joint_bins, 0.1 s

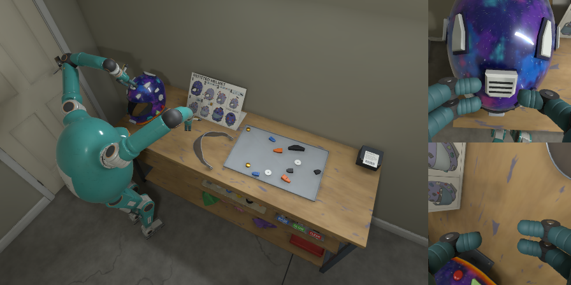R joints 126 53 -137 97 -28 19 -24, 555 -127 932, 26 43 -87, -68 -55 -48, 36, tips 0 -27 130, 12 26 131, -12 26 131. L joints 117 83 -74 127 -83 92 -4, 418 231 1134, 39 10 -92, 27 -96 1, 37, tips 0 27 130, 12 -27 131, -12 -27 131. Torso joints 469. Base. Camera -132 -1114 2211, 42 46 -79, 70 -72 -5

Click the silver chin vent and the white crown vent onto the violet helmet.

128 128 128 128 128 128 128 74 128 128 128 128 128 128 128 128 128 128 128 128 128 128 128 128 34 128 128 128 128 130 128 128 130 128 128 128 128 128
